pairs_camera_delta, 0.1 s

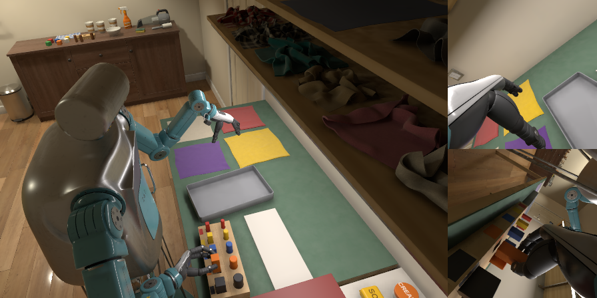R -37 374 1063, 96 3 27, -20 -59 78, 22, tips 16 29 124, 21 66 125, 4 67 125. L 10 -54 1380, 6 80 60, -89 32 -33, 96, tips 15 12 123, 21 -106 124, 4 -106 125. Base. Camera 1033, -6 -80 -60

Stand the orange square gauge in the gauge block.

R: position x=+0 y=+2 z=+1 rotation rx=+0.0 ry=+0.2 rz=+0.2 grip=-15 thumb thumb_x=+1 thumb_y=+13 thumb_z=-4 index index_x=-1 index_y=-7 index_z=-2 middle middle_x=+0 middle_y=-4 middle_z=-1 | L: position x=+0 y=+0 z=+0
